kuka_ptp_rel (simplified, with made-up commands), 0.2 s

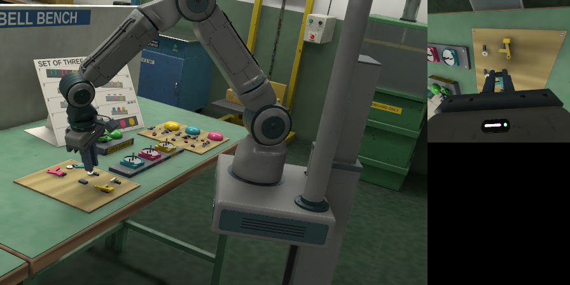R joints -13 35 7 104 -20 57 50, 506 103 63, -15 -28 -95, 27 91 -31, 16. Torso joints 483. Base. Camera 226 1330 595, -2 -95 -32, -99 -3 15

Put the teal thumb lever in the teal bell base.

PTP_REL {A1 3.86, A2 -5.85, A3 -0.01, A4 8.06, A5 1.34, A6 -5.92, A7 -2.36}
GRIP(9.0)
